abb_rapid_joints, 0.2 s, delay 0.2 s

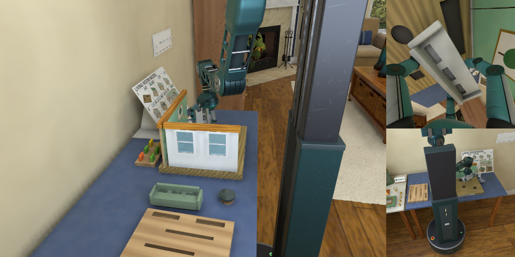R joints 64 15 81 -4 -112 -16, 264 -362 119, 25 -29 -92, 60 -71 38, 92, tips 0 -66 153, 36 21 153, -48 28 152. Torso joints 838. Base. Camera 87 760 631, 18 -88 -44, -98 -18 -5
MoveAbsJ [64.1,14.6,80.7,-4.2,-112.3,-15.6], vmax, fine, tool0;
g_MoveTo 91.6;
Set_thumb [0.0,-65.7,153.4];
Set_index [35.6,20.6,153.2];
Set_middle [-48.0,27.7,152.0];
Set_torso [837.9];
Set_base [0.0,0.0,0.0];

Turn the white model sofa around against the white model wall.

MoveAbsJ [65.8,11.7,83.8,12.0,-112.5,14.0], vmax, fine, tool0;
g_MoveTo 76.3;
Set_thumb [0.0,-64.9,153.5];
Set_index [27.5,16.2,151.5];
Set_middle [-43.9,25.8,152.1];
